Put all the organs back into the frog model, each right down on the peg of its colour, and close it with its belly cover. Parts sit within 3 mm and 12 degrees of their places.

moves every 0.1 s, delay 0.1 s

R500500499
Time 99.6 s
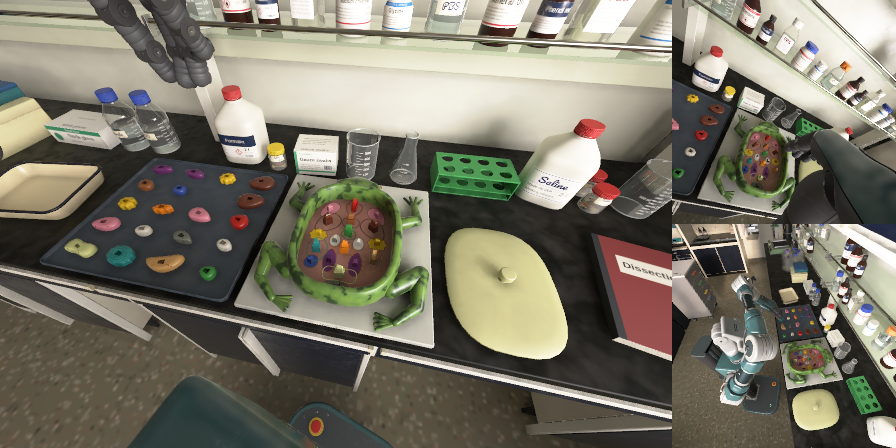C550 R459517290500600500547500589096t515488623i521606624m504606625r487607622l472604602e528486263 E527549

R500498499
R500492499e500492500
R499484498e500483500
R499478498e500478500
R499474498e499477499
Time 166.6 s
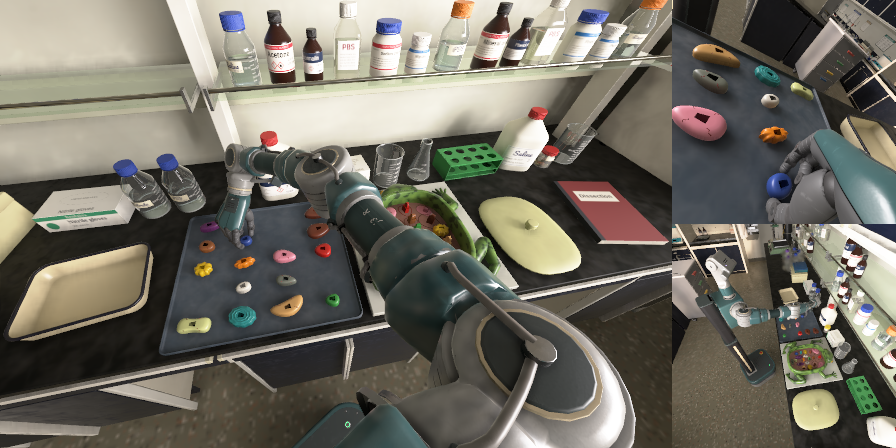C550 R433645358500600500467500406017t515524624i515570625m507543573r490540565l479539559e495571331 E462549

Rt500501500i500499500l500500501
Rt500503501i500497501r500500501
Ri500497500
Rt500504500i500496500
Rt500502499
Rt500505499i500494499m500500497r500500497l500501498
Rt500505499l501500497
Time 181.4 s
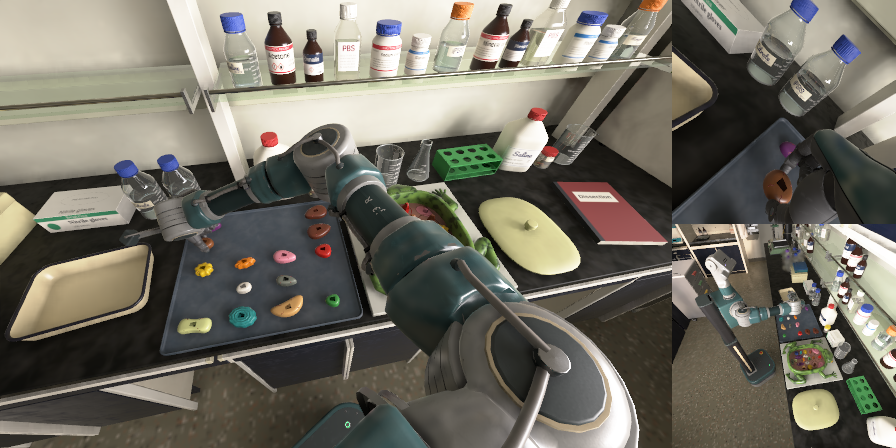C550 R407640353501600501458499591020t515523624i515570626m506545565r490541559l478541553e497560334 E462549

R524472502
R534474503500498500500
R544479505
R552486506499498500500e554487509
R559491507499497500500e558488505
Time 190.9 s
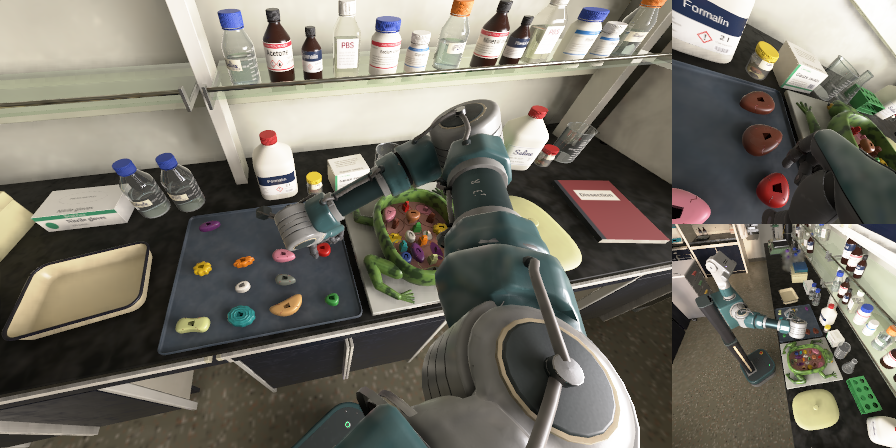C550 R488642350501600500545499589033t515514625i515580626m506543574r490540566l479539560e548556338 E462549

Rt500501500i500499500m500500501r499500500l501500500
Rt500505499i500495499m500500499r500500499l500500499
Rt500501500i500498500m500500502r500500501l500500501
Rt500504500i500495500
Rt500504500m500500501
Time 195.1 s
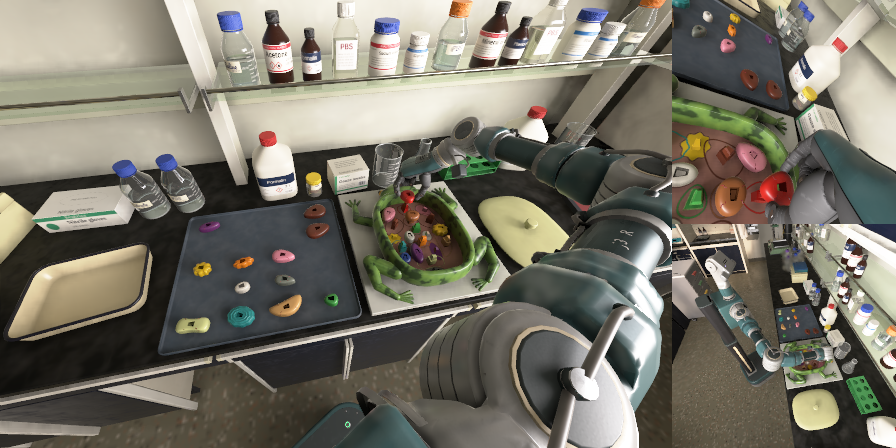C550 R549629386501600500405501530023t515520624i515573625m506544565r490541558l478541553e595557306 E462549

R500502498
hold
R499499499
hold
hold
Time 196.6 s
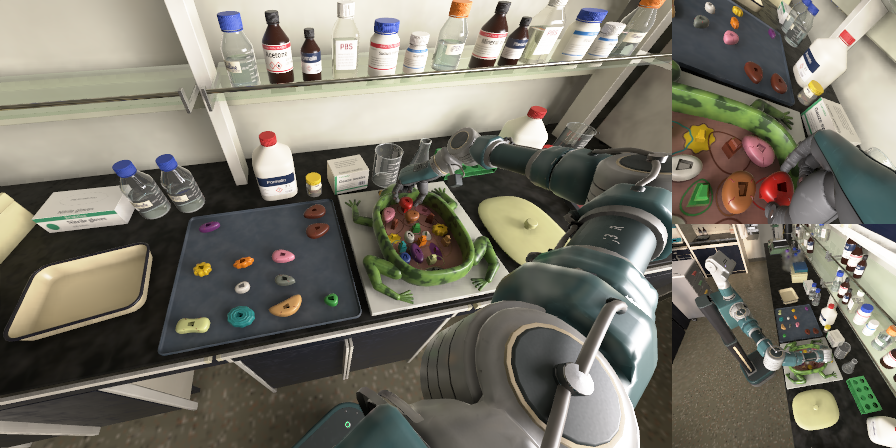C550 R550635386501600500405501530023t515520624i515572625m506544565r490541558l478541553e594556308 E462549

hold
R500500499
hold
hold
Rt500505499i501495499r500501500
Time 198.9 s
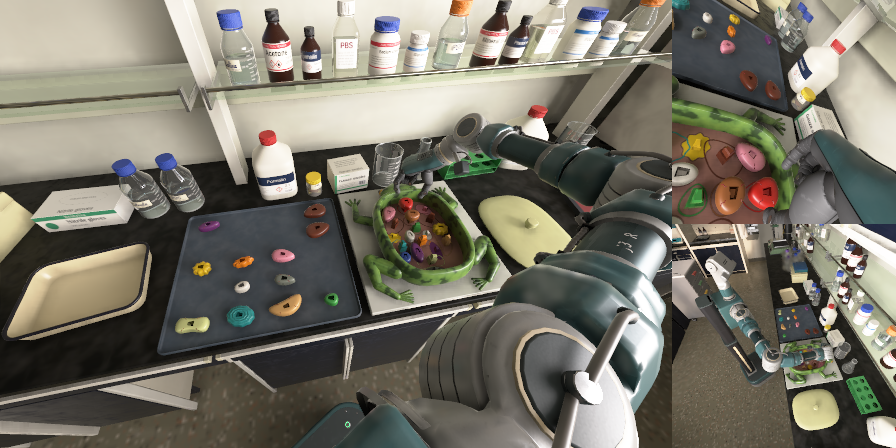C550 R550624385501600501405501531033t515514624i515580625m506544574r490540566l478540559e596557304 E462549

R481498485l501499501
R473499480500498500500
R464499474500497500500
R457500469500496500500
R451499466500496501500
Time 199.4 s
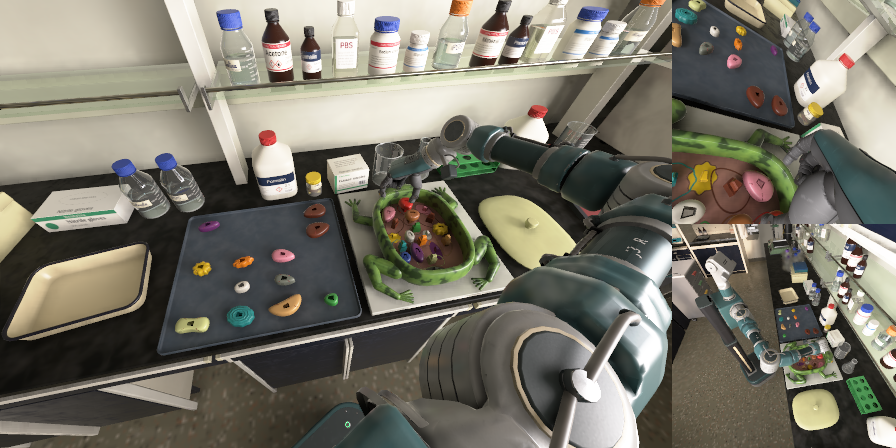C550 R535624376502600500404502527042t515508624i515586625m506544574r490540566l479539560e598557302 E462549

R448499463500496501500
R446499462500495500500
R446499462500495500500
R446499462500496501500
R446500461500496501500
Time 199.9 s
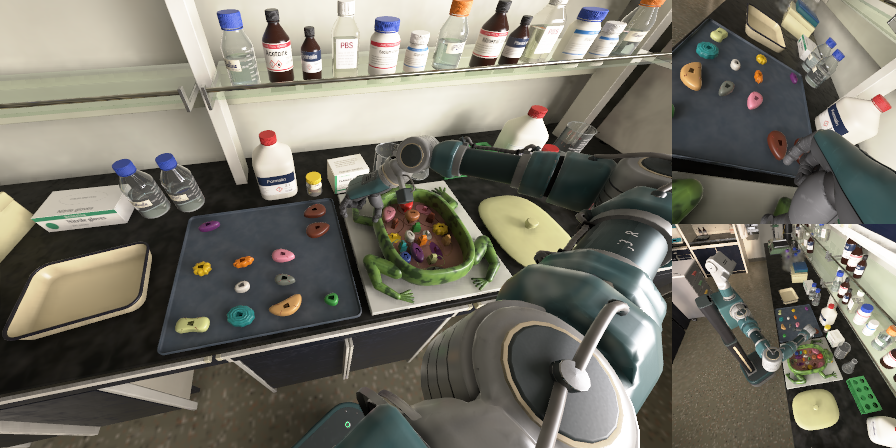C550 R507624356501600501402501519042t515508624i515586625m506544574r490540566l479539560e594556308 E462549

R446502461500495500500
R446504462500495500500e472497530
R449508464499496501500e468496531
R453511467500497501500e464498530
R461517471500497500500e465502525
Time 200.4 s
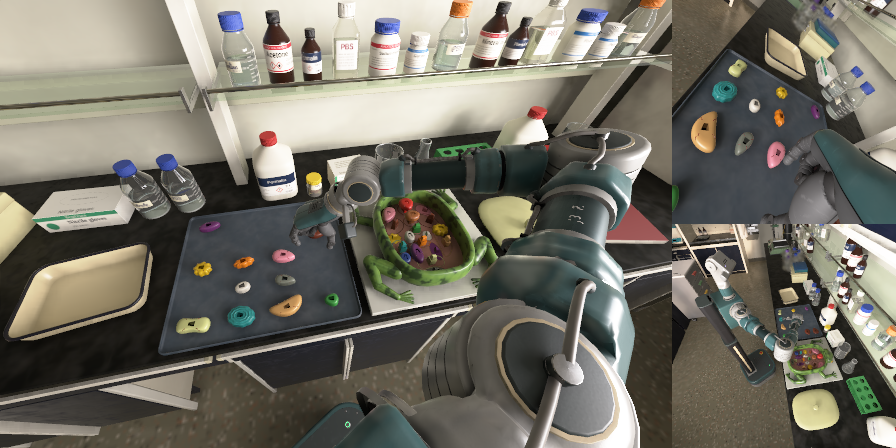C550 R478627337501600501401501510042t515508624i515586625m506544574r490540566l479539560e577555324 E462549

R468521476500497500500e466505521
R477520483
R485516488500499501500
R493511493
R499507497
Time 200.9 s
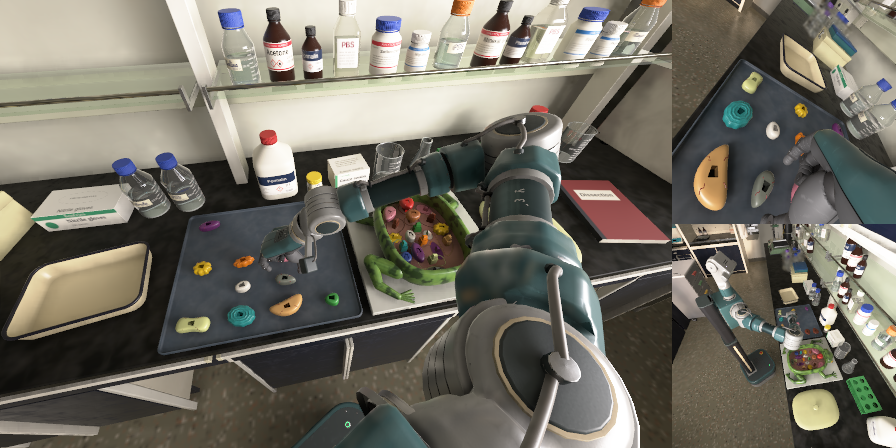C550 R465636327501600501400501506042t515508624i515586625m506544574r490540566l479539560e565557332 E462549

hold
R500500499
hold
hold
R500504499500501500500e497497501
R500508498e497500501
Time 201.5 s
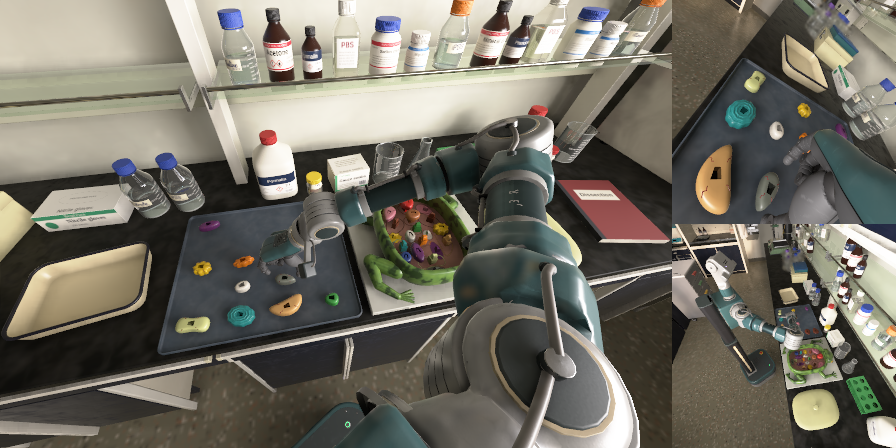C550 R465638327500600501400500507042t515508624i515586625m506544574r490540566l479539560e564557332 E462549

R500511498
R501513499t500503500i500497500
R500510499t500504500i500496500
R500507498t501507500i501493500m500500497r500500497l500500498
R500504499t500501500i500498500m500500501r500499500l500501500
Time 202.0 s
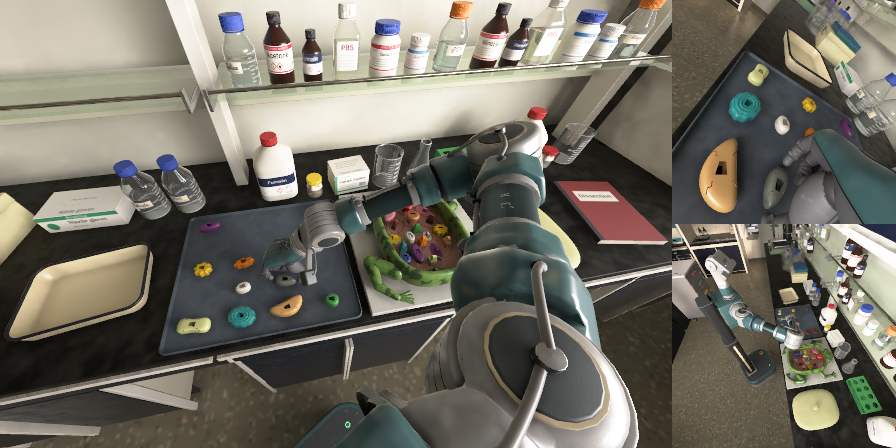C550 R465645327500600501400500507037t515511624i515583625m506544574r490540566l479539560e563561332 E462549

Rm500500501r500500501
Rl500500501
Rt500502500i500497500
Rt500505500i500495500
Ri500495500
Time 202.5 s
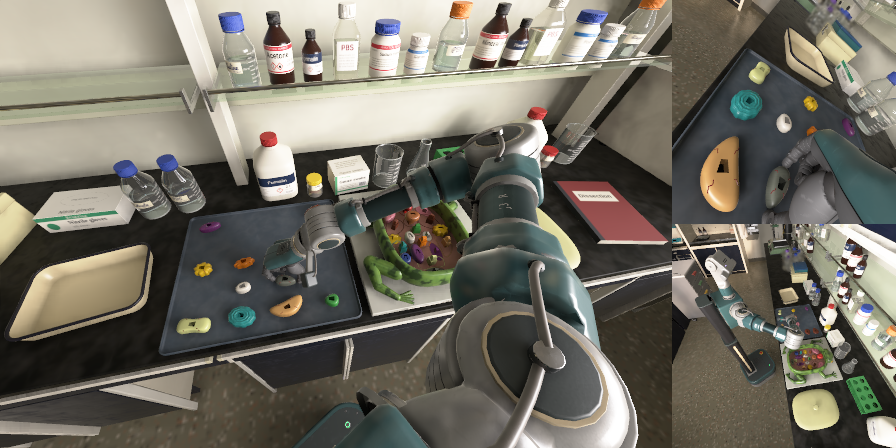C550 R465646327500600501400500507033t515513624i515579625m506544574r490540566l479539560e563561332 E462549

Rt500505500i500495500
Rt500503500i500497500m500500499r500500499
Rt501506499i501494499m500500497r500500497l501500497
hold
Rt501507499i501493499m500500497r500500497
Rm500500497r500500497l500500497
Rt500507500m500500497r500500497
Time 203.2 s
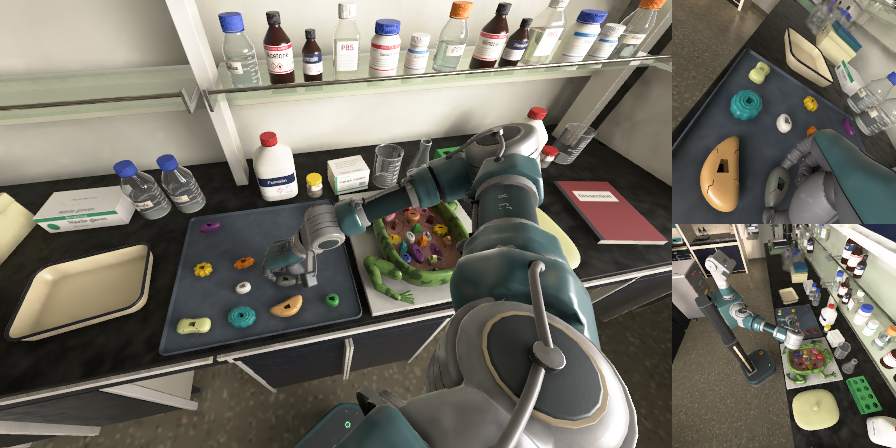C550 R465646327500600501400500507030t515515624i515577625m506544571r490540563l479539557e563561332 E462549

Rm500500497r500500497
R499499498m500500497r500501498l500501498
R499496498
R500493498
R500487499m500501499r500501499l500501499
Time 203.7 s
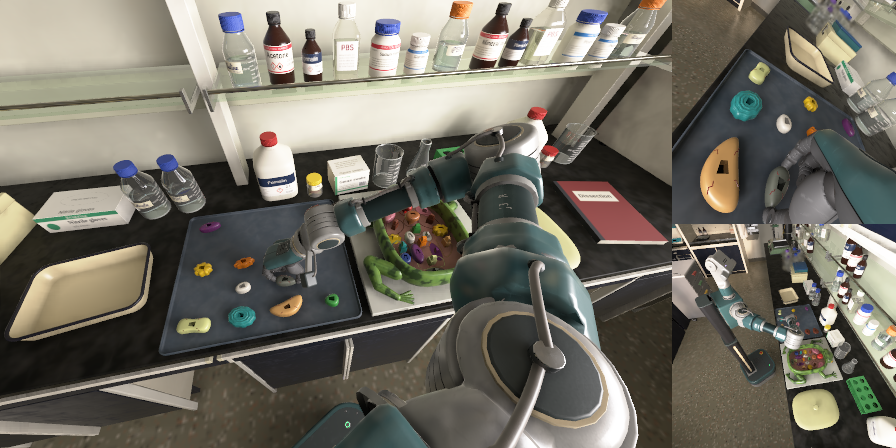C550 R465645327500600501400500507030t515515625i515577625m506544566r490541559l479540553e563560332 E462549

R501482499
R505477499
R512474499500499499500
R522472499500498499500
R531474500500497500500
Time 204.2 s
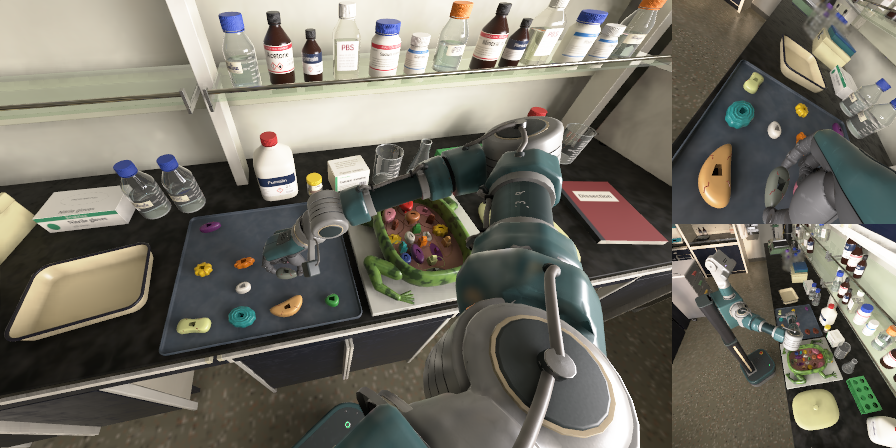C550 R469633327501600501400501506031t515515625i515577625m506545566r490542559l478541553e572556328 E462549

R540479501500497500500
R548486501500496500500
R554492501499495500500
R557495502500495500500
R559497503500495500500e538507446
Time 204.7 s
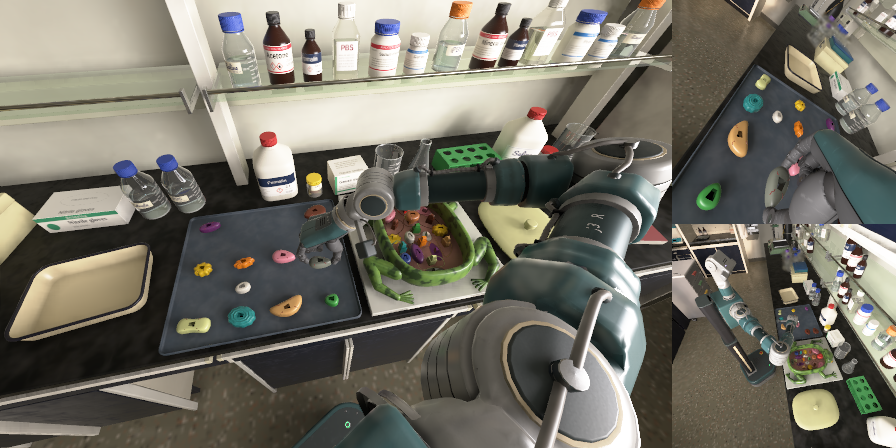C550 R494625329500600500400500499031t515515625i515577625m506545566r490542559l478541553e596556305 E462549

R560499502500494499500e531510447
R559501502500494499500
R559501503499495499500
R560501504499495499500
R560501504500495499500e510506464
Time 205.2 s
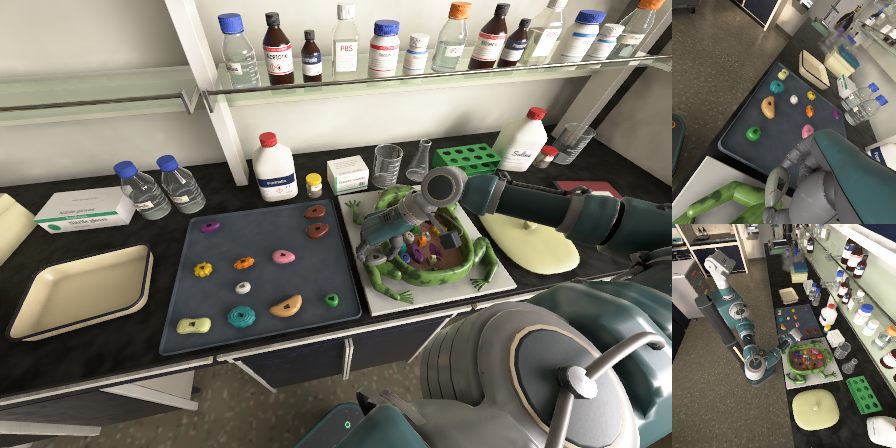C550 R527625330500600500401500490031t515515625i515577625m506545566r490542559l478541553e609560279 E462549

R557501503500495499500e507509469
R551502503500495499500e504507478
R543504503500496499500e502502487
R535505503500497499500
R525505502499498499500
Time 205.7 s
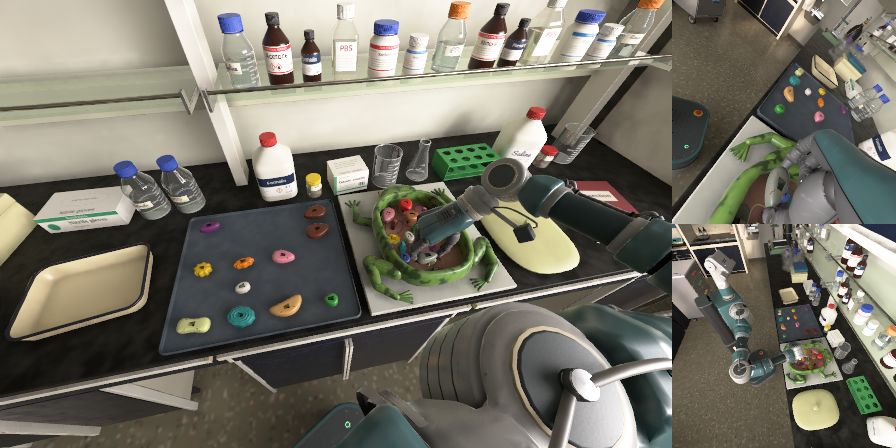C550 R554626332499600500402499482031t515515625i515577625m506545566r490542559l478541553e611563267 E462549

R515507501499498499500
R506514500
R501521500
R499520500
R499514500
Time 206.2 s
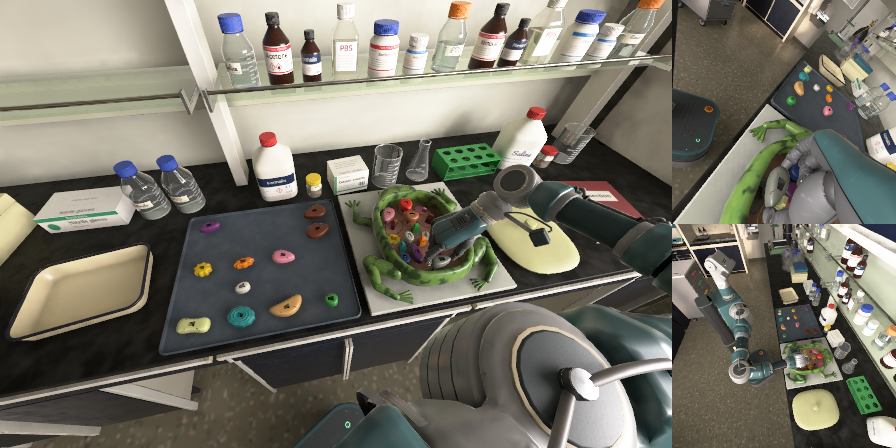C550 R560633332500600499402499479031t515515625i515577625m506545566r490542559l478541553e610563269 E462549

R499506500
hold
R499500499
hold
hold
hold
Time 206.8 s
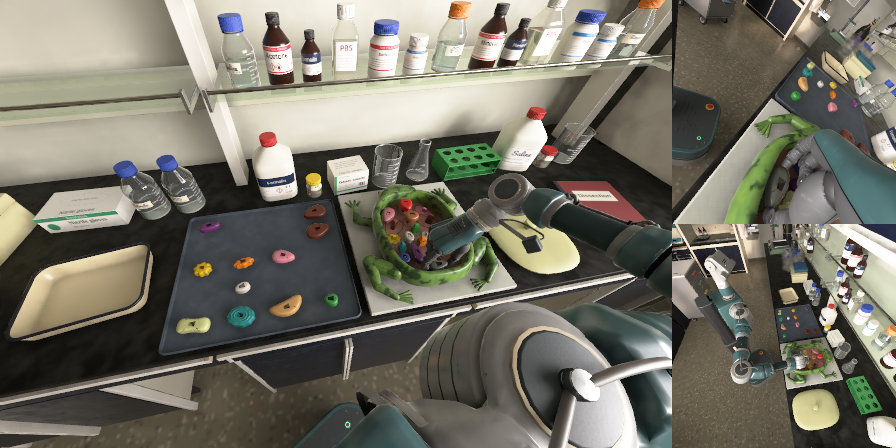C550 R560636332500600499402500479031t515515625i515577625m506545566r490542559l478541553e610563269 E462549

R499499500
R499499501
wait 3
R499502499
R499505499
R499505499
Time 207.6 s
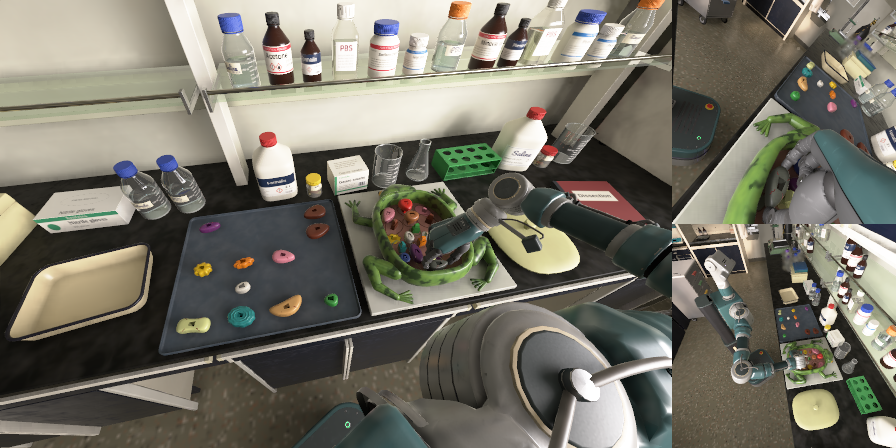C550 R560637333500600499402500479031t515515625i515577625m506545566r490542559l478541553e610564270 E462549

R499505499
R499505499
R499505500
R499505500
R499505499
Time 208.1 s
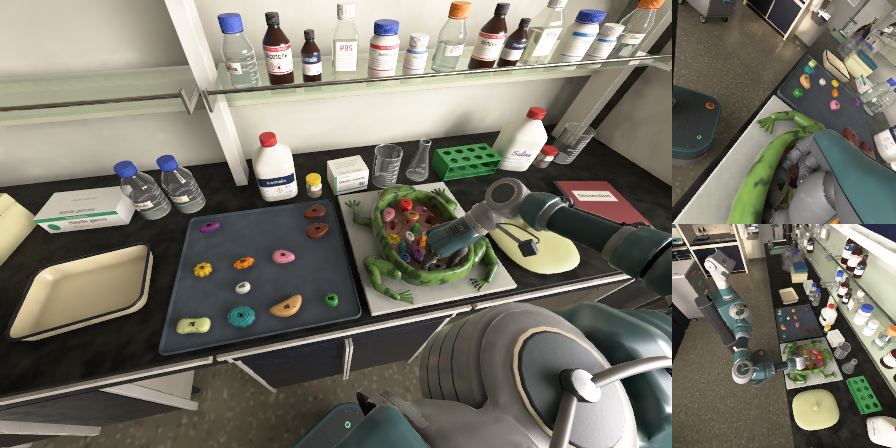C550 R560640333500600499402500479031t515515625i515577625m506545566r490542559l478541553e610564271 E462549

R499504499
R499503499
hold
hold
R499500500
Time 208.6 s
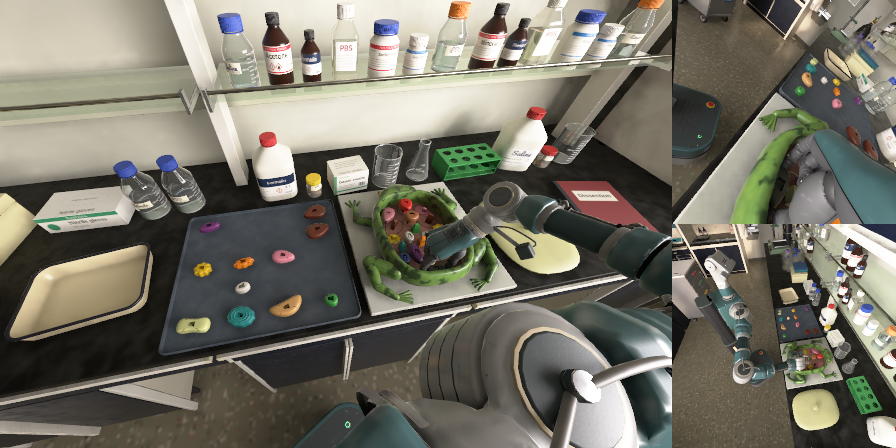C550 R560642332500600499402500479031t515515625i515577625m506545566r490542559l478541553e610564271 E462549

hold
Rt500505499i500495500
Rt500502500i500498500
Rt500499500i500501500
Rt500499500i500501500
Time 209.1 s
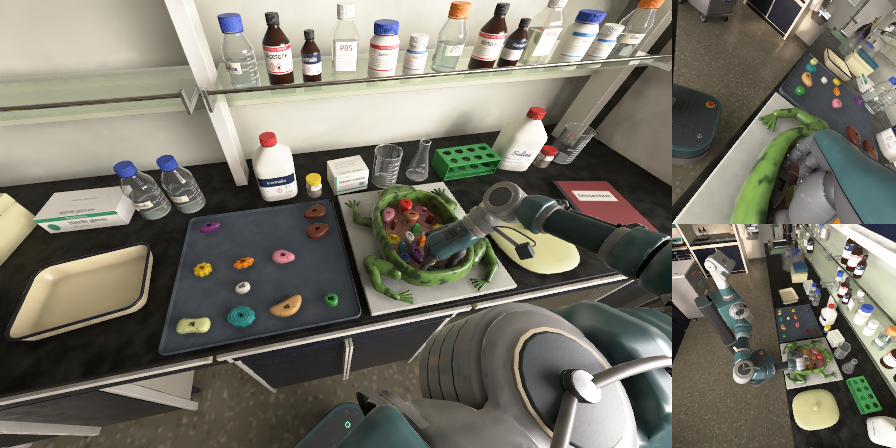C550 R560642332500600499402500479032t515514625i515577625m506545566r490542559l478541553e610564271 E462549

Rt500498500i500502500
Rt500498500i500502500
Rt500496500i500505500m500500501r500500501l500500501
Rm500499505r500500503
Rm500500506r500500504l501497503
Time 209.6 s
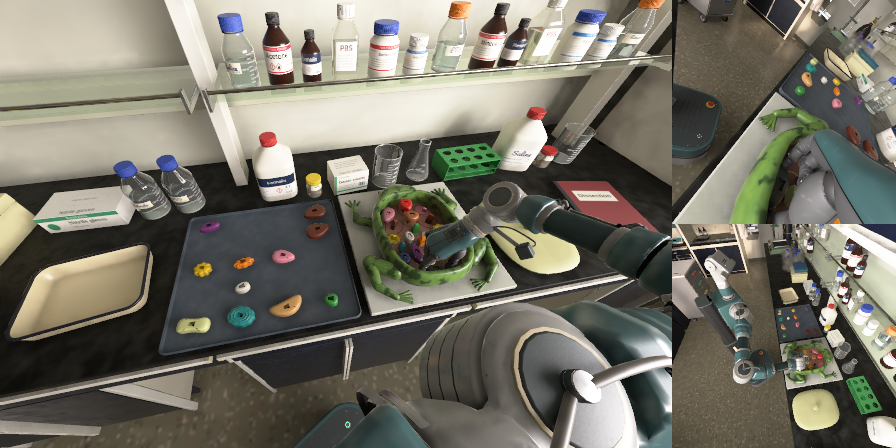C550 R560642332500600499402500479038t515511625i515582625m506545566r490542559l478541553e610564271 E462549

Rm500500505l501498503
R500499499m500500504l501499503
R500495499r500500502l500500502
R501490499l500500502
R500484500r500500502l500500502e501502494
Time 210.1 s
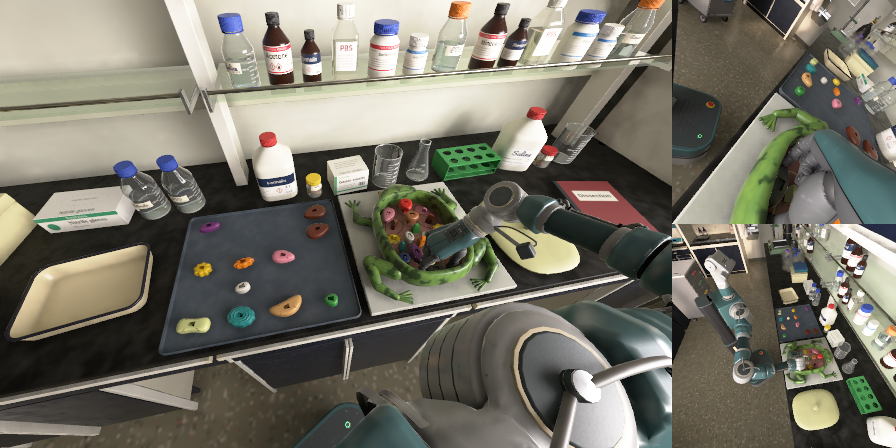C550 R560640332500600499402500479040t515509625i515584625m506544574r490542564l479539557e610564270 E462549

R500478500r500499501
R499474499r500499501l500500502
R498474499t500502500i500497500r500499501
R493480499t500504500i500495500
R487487498t500504500
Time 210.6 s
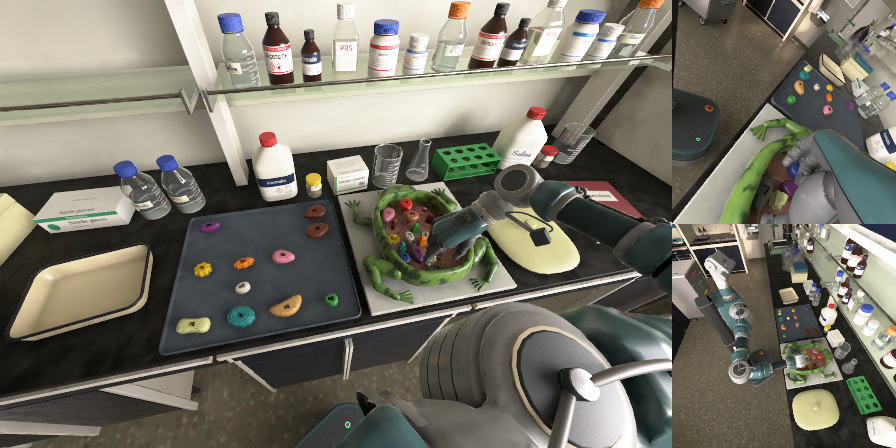C550 R560628333500600499402500480038t515510625i515582625m506544574r490540566l479539560e611563267 E462549

R478492498500499500500t500504500
R468495497500498500500t500499500
R458497496500498500500t500503500i500495500r500500499l500500499
R450499496501497500500t500501500i500499500r499500500l501500500e494500526
R444500495501497500500t500503500i500497500e491499533
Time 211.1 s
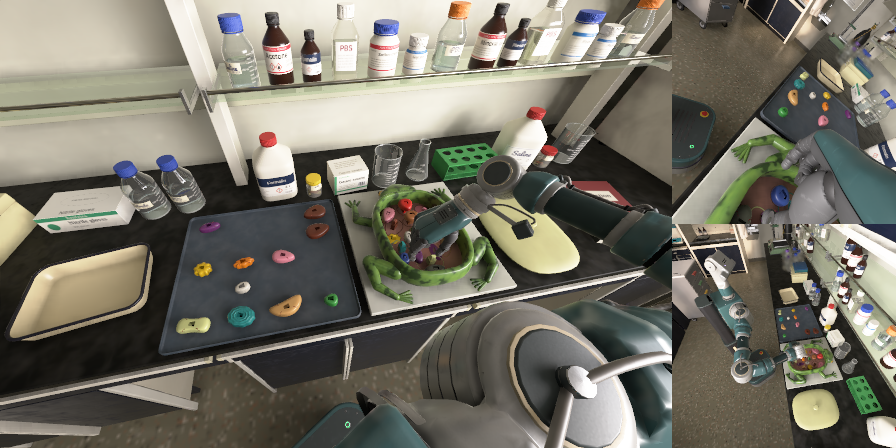C550 R544625331500600499403500477032t515513625i515576625m506544574r490540565l478539559e609561275 E462549

R440499494500497500500i500502500r500500501e489497538
R439499494500497500500t500501500
R439499495500497501500
R439500494500497501500
R440500493501497500500
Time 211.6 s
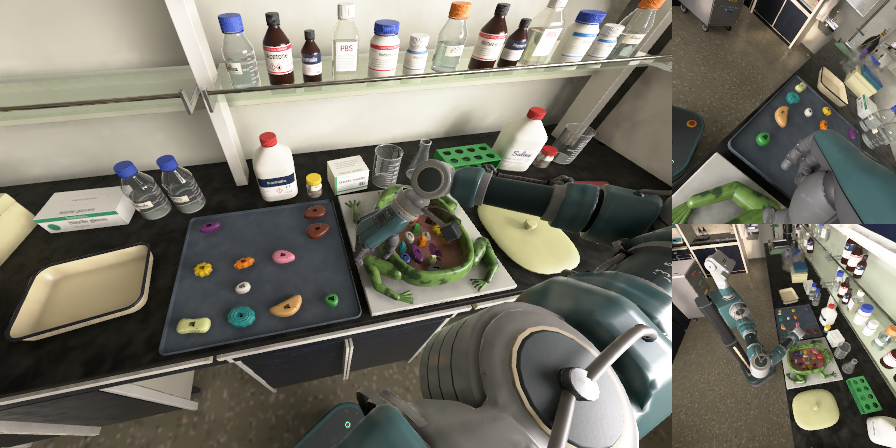C550 R512625329501600499404500471030t515515625i515578625m506544574r490540566l479539560e599558300 E462549

R440501494501497500500
R439502494500496501500
R439505494500496501500
R440507494501497501500
R440510494501497501500
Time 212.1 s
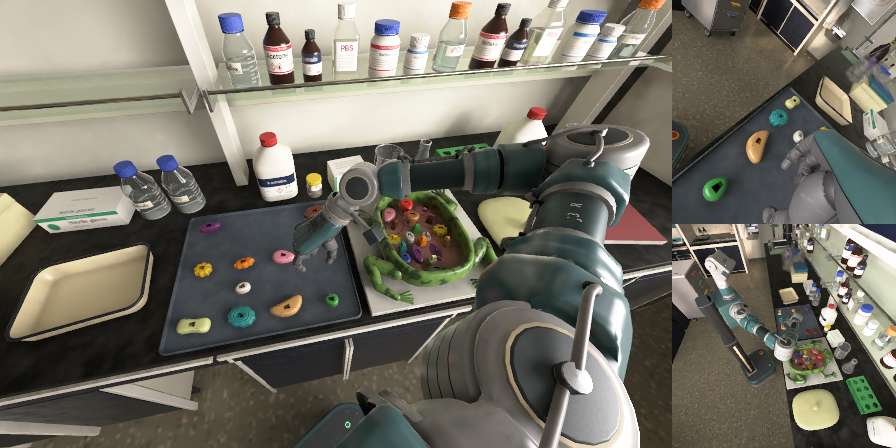C550 R479627325501600500407501464031t515515625i515578625m506544574r490540566l479539560e574554327 E462549

R440512494501497501500
R443513494501497500500
R448514495501498500500e442497519
R457514496500498501500e451497513
R465512498501498501500
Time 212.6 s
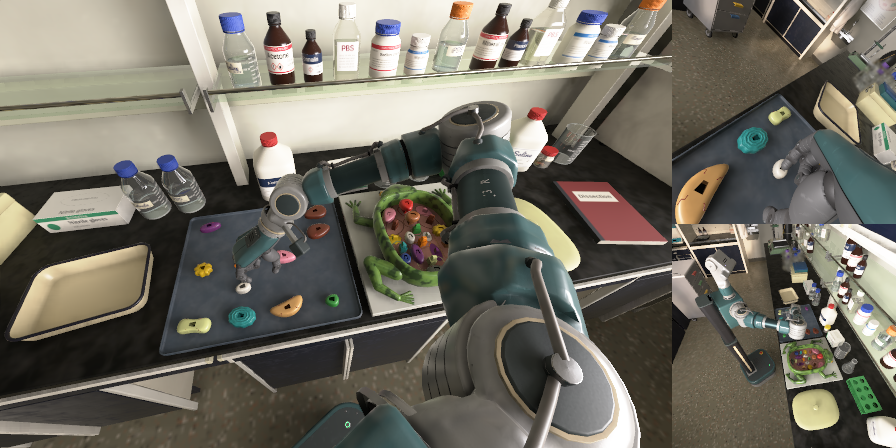C550 R449634322501600500409501459031t515515625i515578625m506544574r490540566l479539560e542554339 E462549

R476511498
R484508498
R493506498
R498503499
R500501499
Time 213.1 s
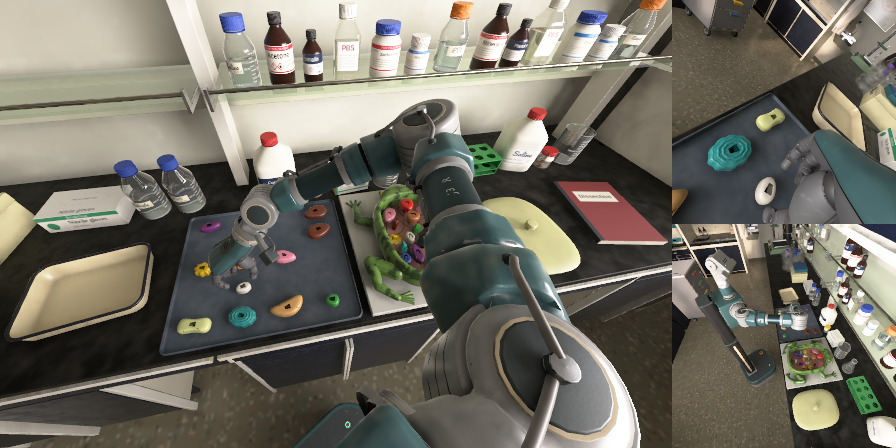C550 R439639322500600501409501458031t515515625i515578625m506544574r490540566l479539560e534556340 E462549

hold
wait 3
R501500498
hold
hold
hold
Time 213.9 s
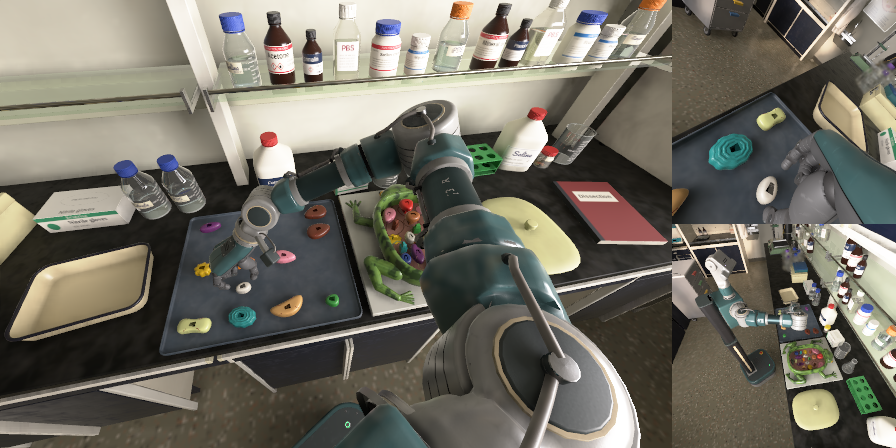C550 R439639322500600501409501458031t515515625i515578625m506544574r490540566l479539560e534556340 E462549

R500504498500499500500
R500508498
R500511498
R500511498t500503500i500497500
R500510498
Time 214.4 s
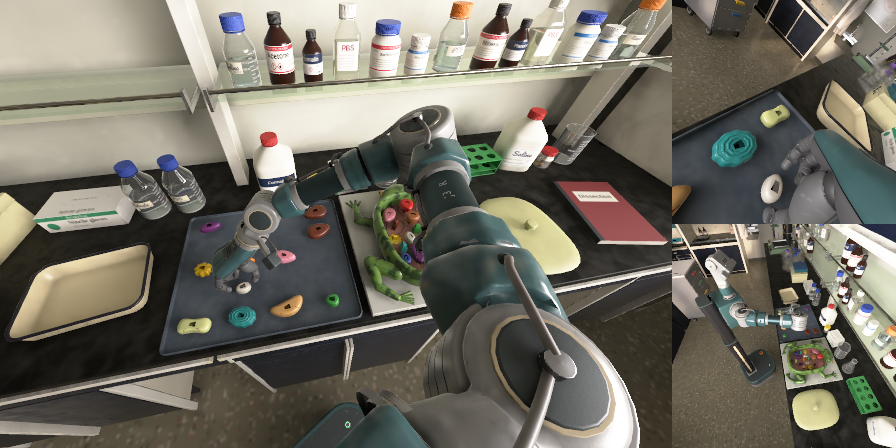C550 R439644322500600501410501457030t515516625i515577625m506544574r490540566l479539560e533559340 E462549

R500507499t500507499i500494499m500500498r500500497l500500498
R500504499t500501500i500499500m500500501r499500500l500501500
Rt500504500i500496500m500499500r500500499l500500499
Rt500499500i500501500m500500501r500500501l500500501
Rt500502500i500499500r500500501
Rt500504500i500496500m500500501
